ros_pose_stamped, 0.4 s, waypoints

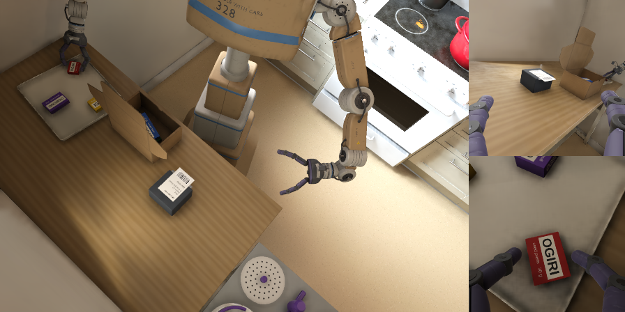R 231 -646 28, 58 3 -82, 4 -100 0, 60, tips 0 -39 146, 0 38 146. L 440 315 185, 38 -92 -7, -88 -39 28, 126, tips 0 75 146, 0 -74 147. Base. Camera 1005 125 1286, -45 1 -89, -31 94 16
right_pose: {position: {x: 0.2308, y: -0.6456, z: 0.0282}, orientation: {x: -0.953, y: -0.021, z: -0.302, w: 0.007}}
right_gripper: {position: 0.0602}
right_thumb: {thumb_x: 0.0000, thumb_y: -0.0388, thumb_z: 0.1459}
right_index: {index_x: 0.0000, index_y: 0.0380, index_z: 0.1465}
left_pose: {position: {x: 0.4400, y: 0.3146, z: 0.1853}, orientation: {x: 0.660, y: -0.317, z: 0.507, w: 0.455}}
left_gripper: {position: 0.1261}
left_thumb: {thumb_x: 0.0000, thumb_y: 0.0746, thumb_z: 0.1460}
left_index: {index_x: 0.0000, index_y: -0.0741, index_z: 0.1465}
base: {forward: 0.0000, left: 0.0000, turn_left: 0.000}

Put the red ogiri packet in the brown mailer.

right_pose: {position: {x: 0.2297, y: -0.6457, z: 0.0217}, orientation: {x: -0.953, y: -0.027, z: -0.302, w: 0.008}}
right_gripper: {position: 0.0540}
right_thumb: {thumb_x: 0.0000, thumb_y: -0.0338, thumb_z: 0.1459}
right_index: {index_x: 0.0000, index_y: 0.0330, index_z: 0.1464}
left_pose: {position: {x: 0.4398, y: 0.3148, z: 0.1853}, orientation: {x: 0.659, y: -0.317, z: 0.508, w: 0.455}}
base: {forward: 0.0002, left: -0.0005, turn_left: 0.000}
